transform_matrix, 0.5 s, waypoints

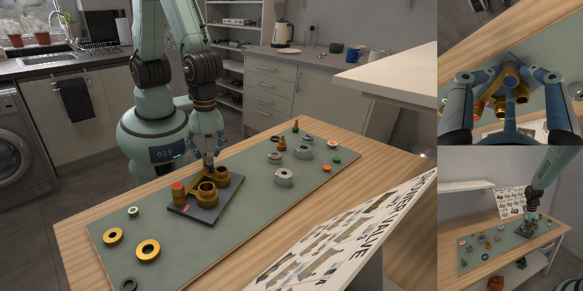R 351 40 76, 0 1 -100, 73 68 0, 40, tips 0 -28 146, 24 14 146, -24 14 147. Base. Camera 901 -203 469, -77 39 -51, 46 89 -2
matrix: -0.682 0.731 -0.001 0.351 0.731 0.682 0.005 0.040 0.005 0.003 -1.000 0.076; gripper: 0.040; thumb: 0.000 -0.028 0.146; index: 0.024 0.014 0.146; middle: -0.024 0.014 0.147
base: 0.000 0.000 0.000

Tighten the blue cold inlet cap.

matrix: -0.799 0.601 -0.002 0.351 0.601 0.799 0.005 0.040 0.005 0.003 -1.000 0.076; gripper: 0.024; thumb: 0.000 -0.019 0.146; index: 0.017 0.010 0.146; middle: -0.018 0.010 0.147
